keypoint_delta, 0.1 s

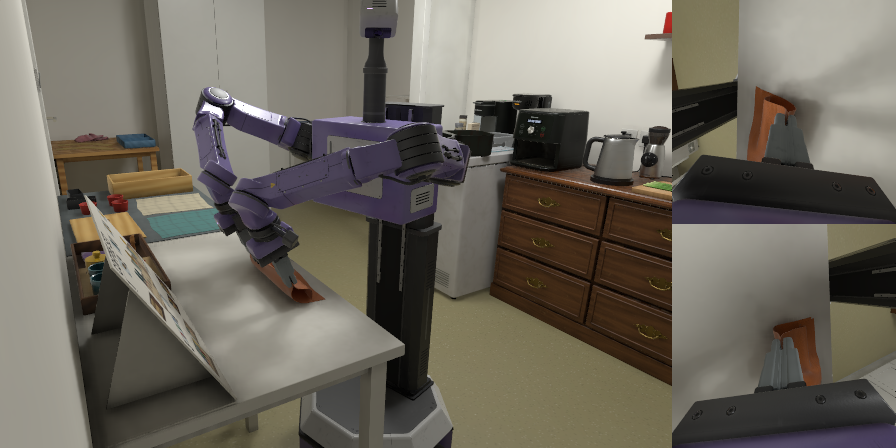R -217 440 1153, 32 93 19, 80 -37 47, 2. L -101 440 959, 32 93 19, -80 37 -47, 2. Base. Camera 503, 0 31 95, 100 -1 0

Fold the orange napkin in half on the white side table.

R469529481511495507504497502 L469528481507498505506497504 B500500500
